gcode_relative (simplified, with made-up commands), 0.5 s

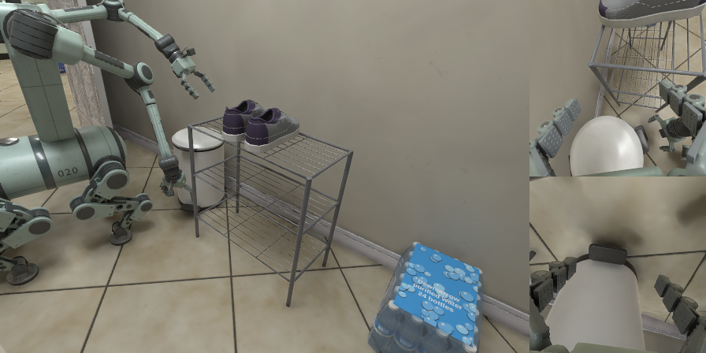R 444 -183 144, 26 28 -93, -64 77 5, 116. L 584 -205 605, 36 -61 -71, -86 -50 0, 116. Camera 4 -1240 916, 58 64 -50, 77 -64 6

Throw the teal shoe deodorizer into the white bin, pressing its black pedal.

M2
